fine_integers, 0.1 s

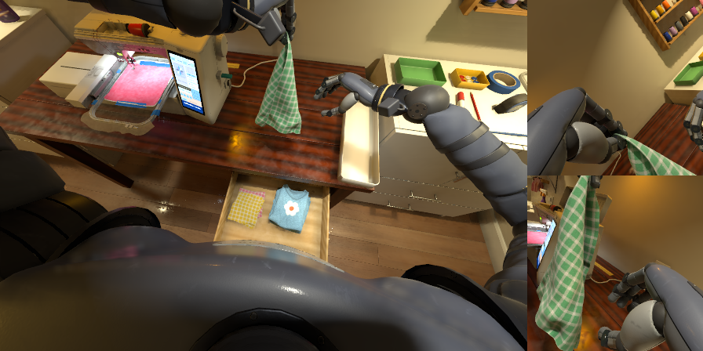R 530 -77 426, 8 58 -81, 74 51 44, 35, tips 15 22 124, 21 71 126, 4 72 125, -13 72 122, -28 74 109. L 534 45 583, 46 -25 -85, -75 41 -52, 0, tips 15 -43 124, 21 -51 126, 4 -46 125, -13 -47 122, -27 -49 109. Base. Camera 110 11 803, 41 8 -91, 19 -98 0
52964,-7726,42641,-11868,-25716,-8749,3454,1509,2208,12424,2080,7135,12568,431,7190,12532,-1288,7151,12190,-2774,7364,10888,53422,4470,58319,-14234,23962,-6767,0,1493,-4253,12446,2145,-5121,12587,408,-4601,12473,-1291,-4672,12171,-2711,-4900,10915,0,0,0

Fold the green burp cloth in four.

52962,-7727,42641,-11868,-25717,-8749,3487,1455,2178,12459,2082,7127,12570,435,7189,12528,-1292,7157,12187,-2765,7372,10885,53409,4460,58303,-14227,23961,-6761,0,2056,-7965,10334,1864,-2761,11371,548,-3637,11900,-1290,-4666,12172,-2702,-4896,10915,24,0,-3
